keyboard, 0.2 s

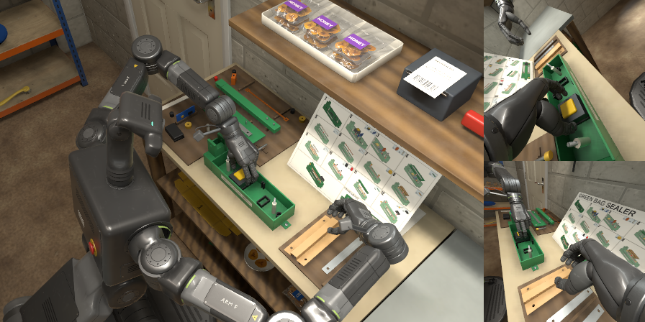R 237 1049 654, -46 85 23, 17 -17 97, 35, tips 15 22 124, 21 72 125, 4 72 125, -12 73 122, -28 74 109. L -5 1148 894, 3 100 0, -65 1 76, 61, tips 15 -8 125, 24 -85 126, 6 -85 126, -10 -40 63, -21 -38 57. Base. Camera 2000, 0 77 63, 100 0 0

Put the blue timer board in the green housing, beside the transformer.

L> r8 s1 ring 0 0 2 little 0 -1 1
